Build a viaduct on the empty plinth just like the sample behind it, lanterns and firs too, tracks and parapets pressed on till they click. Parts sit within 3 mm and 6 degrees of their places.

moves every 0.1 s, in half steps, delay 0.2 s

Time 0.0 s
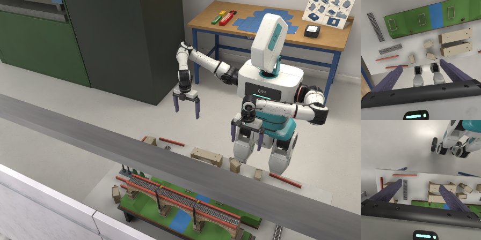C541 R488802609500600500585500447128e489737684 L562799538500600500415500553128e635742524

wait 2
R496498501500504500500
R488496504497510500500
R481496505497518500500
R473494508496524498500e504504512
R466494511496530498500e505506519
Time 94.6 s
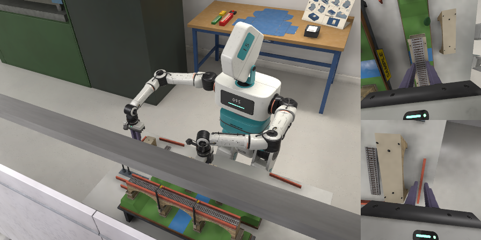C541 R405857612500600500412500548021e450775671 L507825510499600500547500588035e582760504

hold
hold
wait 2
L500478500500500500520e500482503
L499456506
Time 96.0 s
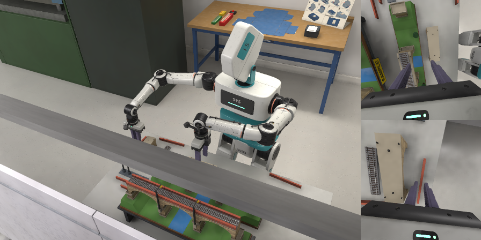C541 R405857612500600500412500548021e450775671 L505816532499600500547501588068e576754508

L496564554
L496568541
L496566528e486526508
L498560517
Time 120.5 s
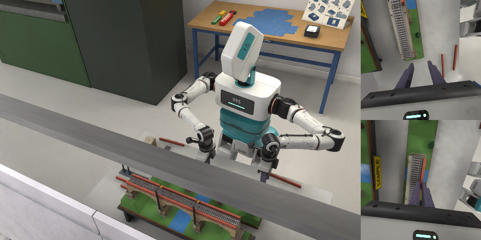C541 R509822515499600501548500588008e479760583 L576812487500600500548500588048e648761501

R500502500
R500504500
R500510500
R500518500
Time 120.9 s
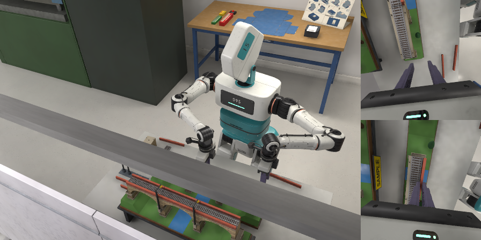C541 R509822515500600501548499588008e479760583 L576812487500600500548500588048e648761501

hold
R500516500
L499502498
hold
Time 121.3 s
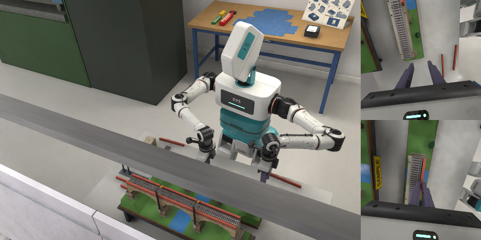C541 R509822515499600500548500588008e479761583 L576812487500600500548500588048e648761501

hold
R500510500
R500502500
R500498500
R500496500
hold
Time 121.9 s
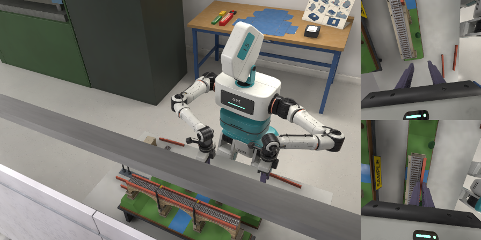C541 R509822515499600501548500588008e479761583 L576813487500600500548500588048e648761501

hold
hold
R500500500500500500514
R500502500
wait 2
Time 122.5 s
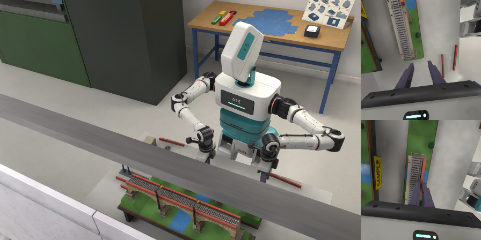C541 R509822515499600501548499588008e479760583 L576812487500600500548500588048e648761501

hold
hold
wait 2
R498474501500500500540
R492450506500496500540
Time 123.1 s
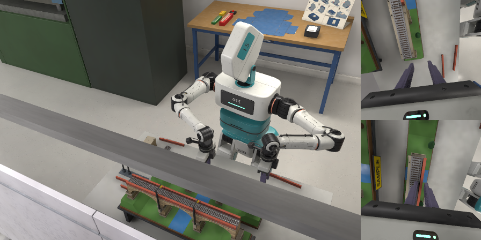C541 R509822515499600501548499588022e479760583 L576812487500600500548500588048e648761501

R471442525500484500540
R449452546500472500540
R432478559500464500530
R424504565502460499500
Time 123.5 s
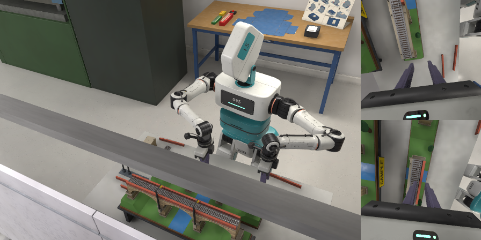C541 R507814518499600501543500590038e477756585 L576812487500600500548500588048e648761501

R422520566502460499500
R422528566502460499500
R424530568502460499500
R424530568502460499500
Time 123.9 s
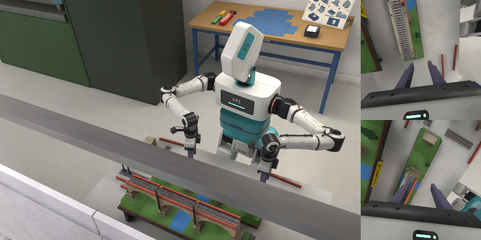C541 R491813532499600500515500599068e462757600 L576812487500600500548500588048e648761501

R422530566502460499500
R424530565501460502500
R424528565501458502500
R425528567502458499500
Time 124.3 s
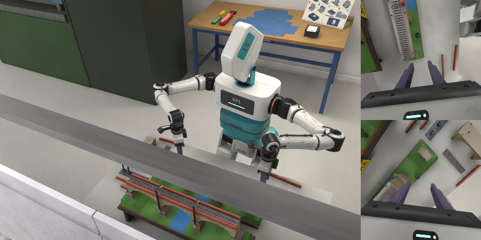C541 R474819547500600500484500599068e452762618 L576812487500600500548500588048e648761501

R422530566502460499500
R422530566500460500500
R424530565500460500500
R424528565500460500500
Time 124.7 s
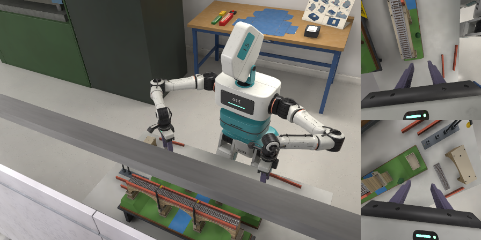C541 R457826561500600500454500589068e447767635 L576812487500600500548500588048e648761501

R422528566501458502500
R422528566501458502500
R427530563500460500500
R430530560500464500500e505502546
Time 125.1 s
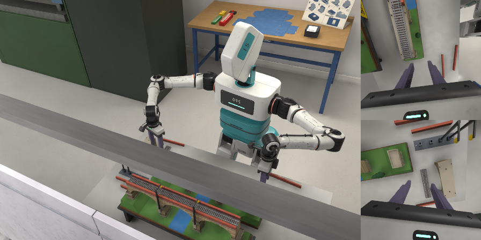C541 R440832576500600500429500570068e446770651 L576812487500600500548500588048e648761501

R440530553500468500500e506500538
R450526543498474501500
R466524531501482502500
R479520519501488502500
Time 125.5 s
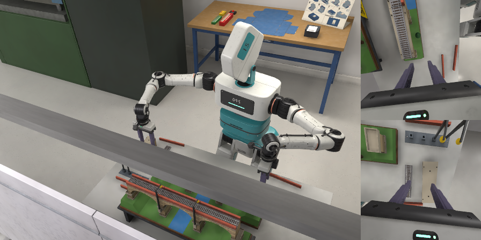C541 R425839589501600500412501548068e447771661 L576812487500600500548500588048e648761501

R490512507
hold
hold
R500500500500500500500
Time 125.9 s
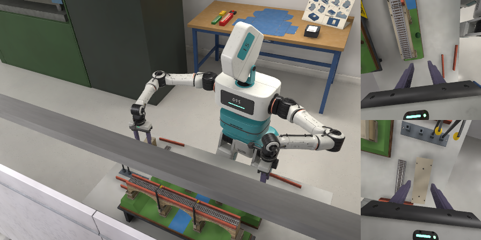C541 R419843594500600500408500539068e448772664 L576812487500600500548500588048e648761501

hold
R500510500
R500528500
R499536498
R499530498
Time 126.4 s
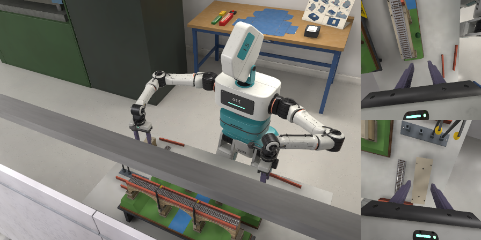C541 R419844594500600500408500539068e448773664 L576812487500600500548500588048e648761501

R500520500
hold
hold
hold
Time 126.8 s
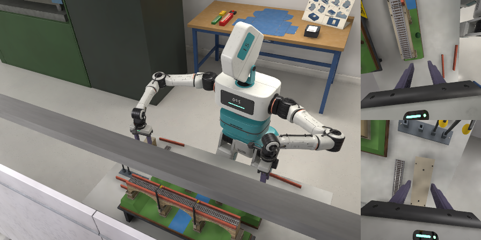C541 R419850594500600500408500539068e448774663 L576812487500600500548500588048e648761501

R500500500500500500480
hold
hold
hold
hold
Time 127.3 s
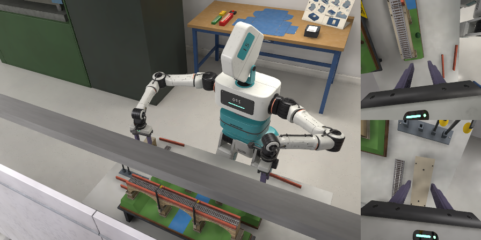C541 R419851594500600500408500539058e448774663 L576812487500600500548500588048e648761501

hold
R500500500500500500492
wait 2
R500470497500498500500
R504438492500494500500
R516416478500484500500
R528412464500474500500
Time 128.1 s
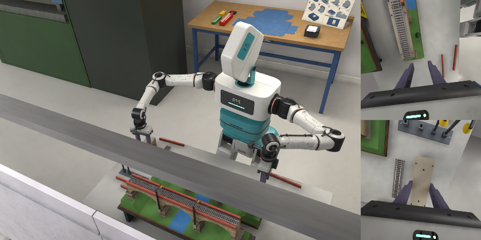C541 R419850594500600500408500539056e448774663 L576812487500600500548500588048e648761501

R537420447500464500500
R548436434500454500500
R555452423500446500500e495476434
R558464418500442500500
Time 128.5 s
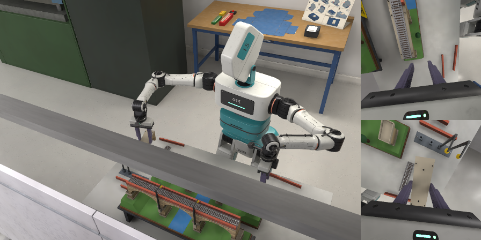C541 R425830586500600500402500521056e447770658 L576812487500600500548500588048e648761501

R560470417500442500500
R560474417500442500500
R560474417500442500500
R561474416500442500500
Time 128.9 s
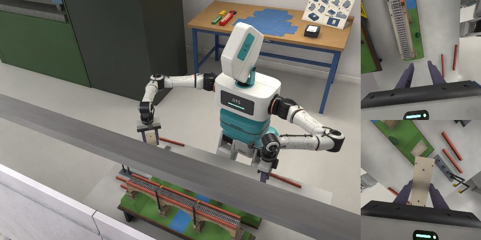C541 R437821569500600500403500478056e446765642 L576812487500600500548500588048e648762501

R561476418500442500500
R560482420499444498500
R558496424499450498500
R555512430498456501500
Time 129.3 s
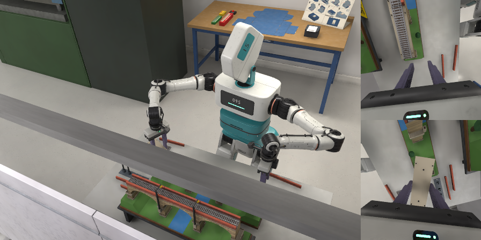C541 R451816550500600501422500437056e450763623 L576812487500600500548500588048e648762501

R546528445498466501500
R537540462498478501500
R523538477499488498500
R513530490
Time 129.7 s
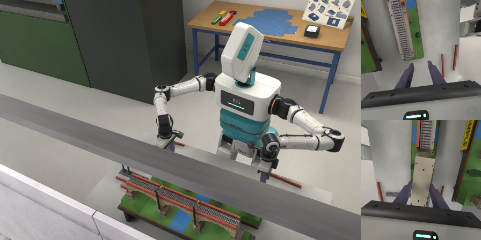C541 R462818535500600501447500415056e456763609 L576812487500600500548500588048e648762501

R505516496
hold
hold
hold
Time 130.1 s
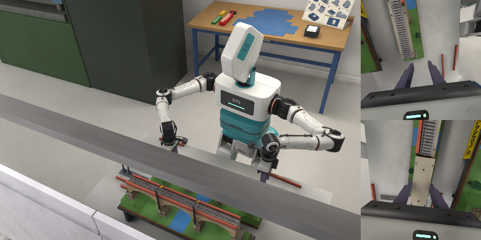C541 R466825532500600500452500412056e457766606 L576812487500600500548500588048e648762501

R504504499
R506508498
R506510498500500503500
R502510499
R502512499500500500500
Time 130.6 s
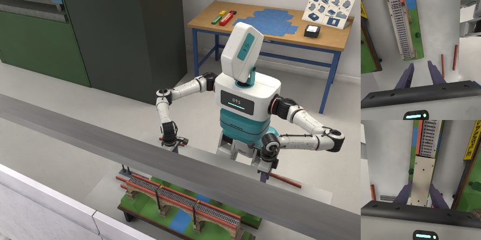C541 R467826532500600500452500412056e457767606 L576812487500600500548500588048e648762501

R500512500
hold
R500502500
hold
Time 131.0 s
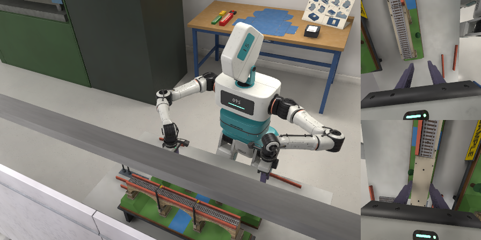C541 R467829532500600500452500412056e457768606 L576812487500600500548500588048e648762501

hold
R500502500500500500512
hold
hold
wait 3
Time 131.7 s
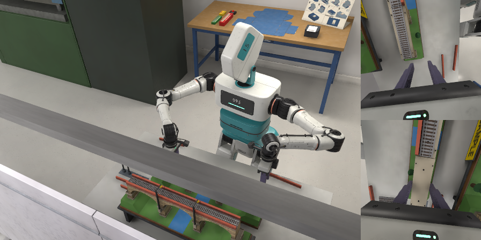C541 R467829532500600500452500412068e457768606 L576812487500600500548500588048e648762501

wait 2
R500478500
R497454502500502500500
R485434514500514500500
R470432530500528500500
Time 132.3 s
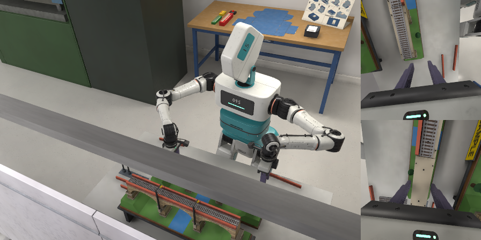C541 R467828532500600500452500412068e457767606 L576812487500600500548500588048e648762501

R452458549500546500500
R438492564500560500500
R436516571500566500500
R441528575500566500500e471506577
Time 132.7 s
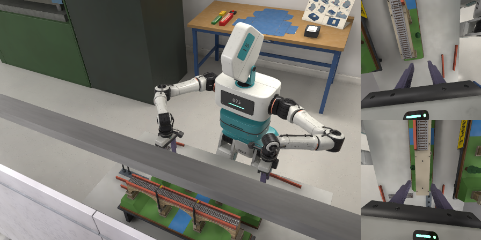C541 R461815538499600500434499425068e455762611 L576812487500600500548500588048e648762501

R451530577502566499500e475510577
R463530581500566500500e479516579
R474532588500566500500e484516585
R483532593500564500500
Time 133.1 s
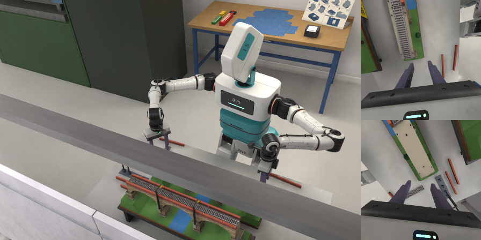C541 R448819554500600500406500466068e448764629 L576812487500600500548500588048e648761501

R493538590502562499500
R498546584502558499500
R500558570502548499500
R500570556502536499500
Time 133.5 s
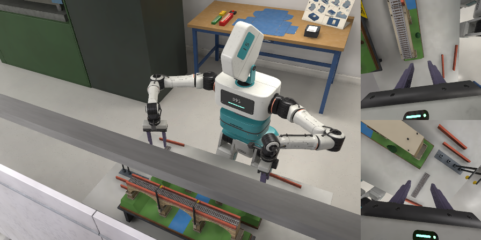C541 R444827574499600500401499515068e446768649 L576812487500600500548500588048e648761501

R499576536500524500500
R500576520500516500500
R500572510
R499568506500502500500
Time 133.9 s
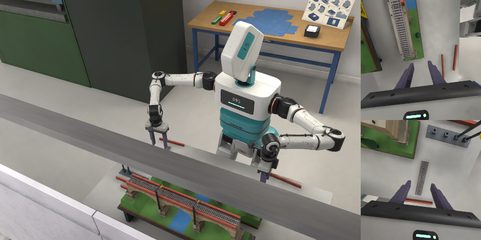C541 R444840586500600500409500541068e447772662 L576812487500600500548500588048e648761501

R500552503
R500536500
R502518499
R500506500
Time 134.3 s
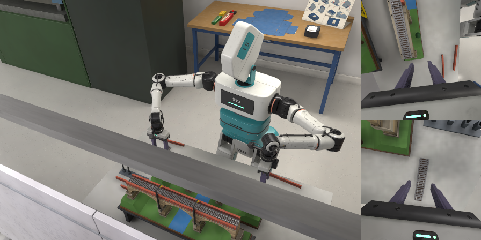C541 R444856588500600500411500546068e448777662 L576812487500600500548500588048e648761501

R500500500
hold
R500500500500500500480
R500510500
R498520501
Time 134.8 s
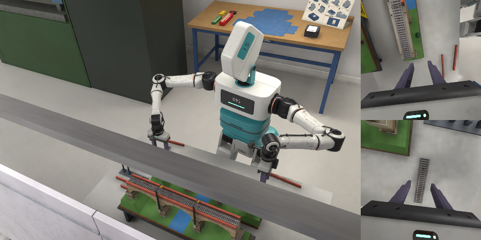C541 R444859588500600500411500546068e448777662 L576812487500600500548500588048e648761501

R498524501
R500520500
R502516499
R499512498
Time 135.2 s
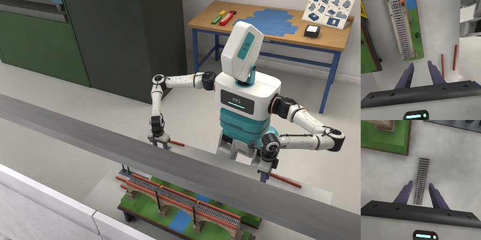C541 R444862588500600500411500546048e448778662 L576812487500600500548500588048e648761501

hold
hold
R500500500
hold
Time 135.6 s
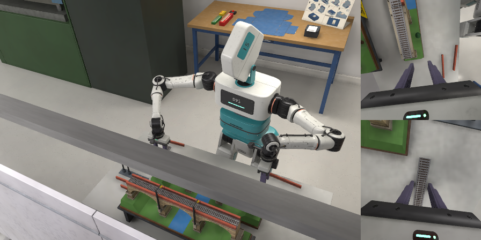C541 R444865588500600500411500546048e448779661 L576812487500600500548500588048e648761501

R500500500500500500478
hold
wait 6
R500468500e498480504
R500434500e499474508
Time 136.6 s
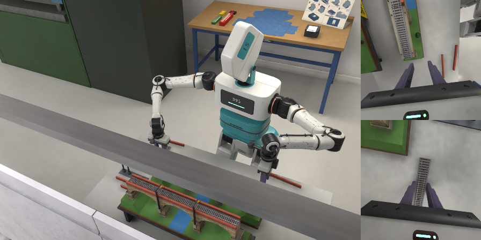C541 R444865588500600500411500546035e448779661 L576812487500600500548500588048e648761501

R501410502e500474510
R501400502
R500394500
R502394496502498499500
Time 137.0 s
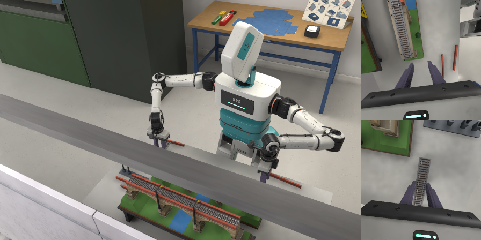C541 R444852588499600500411500546035e448775663 L576812487500600500548500588048e648761501

R506398485502490499500
R513404470502478499500
R521420449500460500500
R528442431500446500500
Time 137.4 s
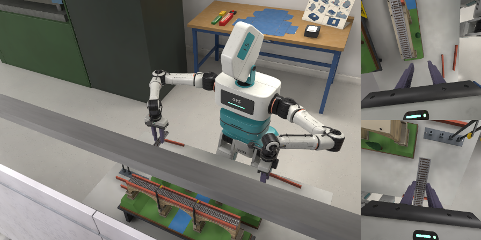C541 R444829587500600500410500543035e447769662 L576812487500600500548500588048e648761501

R532470420500438500500e497478414
R534490416500434500500
R533502417498434501500
R533506417498436501500
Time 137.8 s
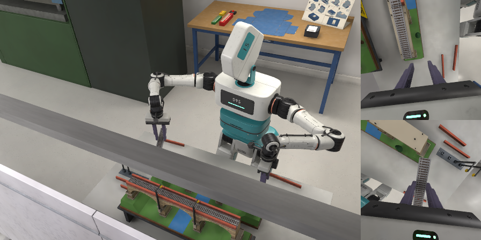C541 R450816573500600500400500506035e446764646 L576812487500600500548500588048e648761501

R533508417497436500500
R533508417499436498500
R532508420500438500500
R532510426498440501500
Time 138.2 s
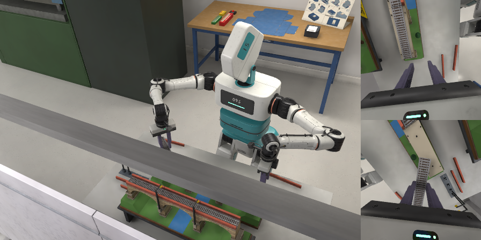C541 R457817555500600500410500457035e448763628 L576812487500600500548500588048e648761501

R526512435498446501500
R522514446498456501500
R516514458497468500500
R509514473497480500500
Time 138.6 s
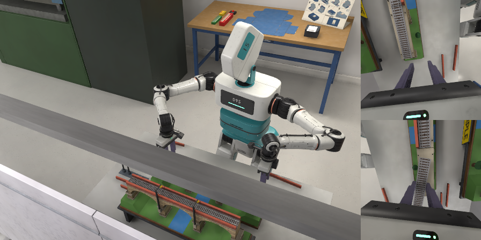C541 R464819538500600501438501422035e454764611 L576812487500600500548500588048e648761501

R506510488500490500500
hold
hold
hold
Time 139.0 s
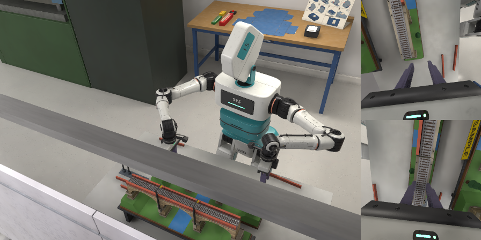C541 R467822532500600500452500412035e458765605 L576812487500600500548500588048e648761501

R500502500
R502506499498500501500
R502508499
R502508499
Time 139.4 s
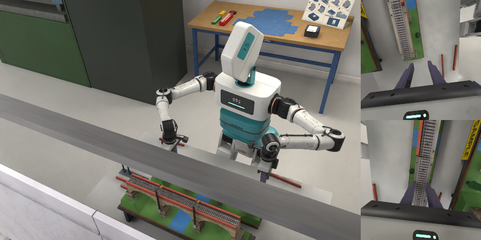C541 R467822532500600500452500412035e458765605 L576812487500600500548500588048e648761501

R500510500
R500510500
R500506500
hold
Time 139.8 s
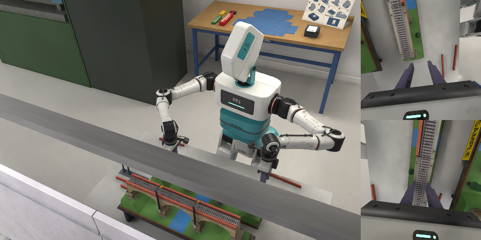C541 R467824532500600500452500412035e457766606 L576812487500600500548500588048e648761501

hold
R500512500
R500522500
R500528500
R500536500
hold
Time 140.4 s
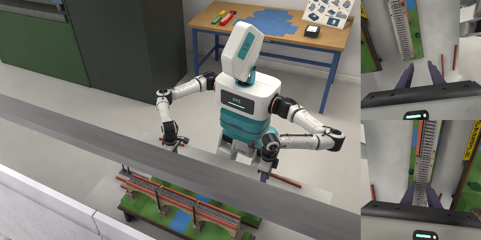C541 R467825532500600499452499412035e457766606 L576812487500600500548500588048e648761501

hold
hold
R498518501
R498504501
R498498501
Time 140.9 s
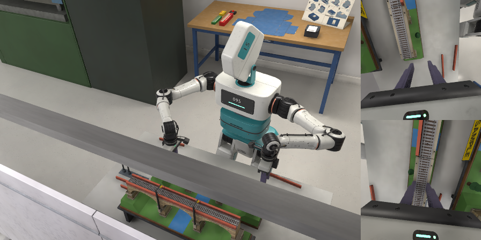C541 R467825531499600499452499412035e457767606 L577812487500600500548500588048e648761501

R500496500
hold
R500496500
hold
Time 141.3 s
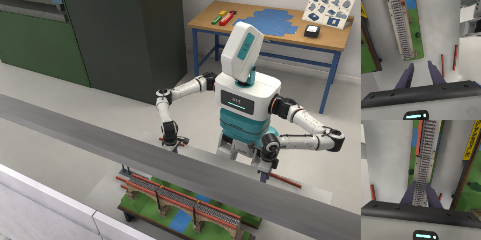C541 R467825531500600500452500412035e457766606 L576812487500600500548500588048e648761501

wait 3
R500502500500500500513
hold
R500502500
hold
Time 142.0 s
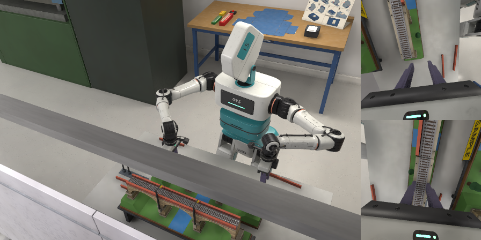C541 R467825531500600500452500412035e457766606 L576812487500600500548500588048e648761501

hold
hold
hold
hold
